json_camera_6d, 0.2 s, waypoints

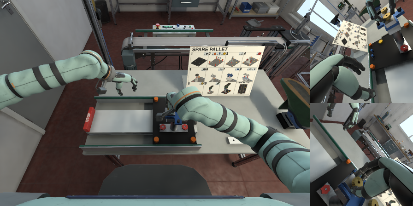R 63 25 549, 1 57 82, -14 -82 56, 20, tips 12 22 105, 21 55 105, 5 55 105. L -120 -53 605, 0 57 82, -87 41 -28, 46, tips 13 -10 105, 20 -68 106, 5 -69 105. Base. Head 0 54. Camera 718, 0 -57 -82
{"right": {"position": [0.063, 0.025, 0.549], "rotation": [-0.991, 0.115, -0.072, -0.136, -0.816, 0.563], "gripper": 0.020, "thumb": [0.012, 0.022, 0.105], "index": [0.021, 0.055, 0.105], "middle": [0.005, 0.055, 0.105]}, "left": {"position": [-0.120, -0.053, 0.605], "rotation": [0.498, 0.715, -0.492, -0.867, 0.411, -0.282], "gripper": 0.046, "thumb": [0.013, -0.010, 0.105], "index": [0.020, -0.068, 0.106], "middle": [0.005, -0.069, 0.105]}, "base": [0.000, 0.000, 0.000], "head": [0.001, 0.948]}

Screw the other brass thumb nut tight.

{"right": {"position": [0.063, 0.024, 0.548], "rotation": [-0.821, 0.472, -0.322, -0.571, -0.677, 0.464], "gripper": 0.025, "thumb": [0.012, 0.019, 0.105], "index": [0.021, 0.059, 0.105], "middle": [0.005, 0.059, 0.105]}, "left": {"position": [-0.119, -0.054, 0.604], "rotation": [0.498, 0.715, -0.491, -0.867, 0.409, -0.283], "gripper": 0.046, "thumb": [0.013, -0.010, 0.105], "index": [0.020, -0.069, 0.106], "middle": [0.005, -0.069, 0.105]}, "base": [0.000, 0.000, 0.000], "head": [0.001, 0.948]}
